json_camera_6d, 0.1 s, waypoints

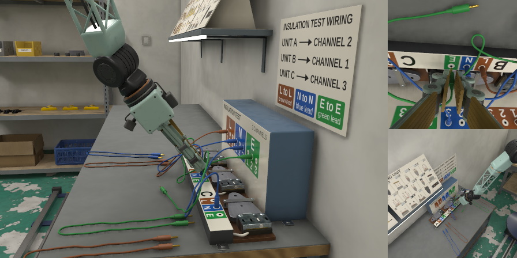R 9 91 941, 58 73 36, -14 -35 93, 10. Base. Camera 404, 1 -97 -24
{"arm": {"position": [0.009, 0.091, 0.941], "rotation": [-0.802, 0.589, 0.099, -0.139, -0.345, 0.928], "gripper": 0.010}, "base": [0.000, 0.000, 0.000]}

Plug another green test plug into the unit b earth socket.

{"arm": {"position": [0.010, 0.094, 0.941], "rotation": [-0.796, 0.597, 0.100, -0.148, -0.352, 0.924], "gripper": 0.000}, "base": [0.000, 0.000, 0.000]}
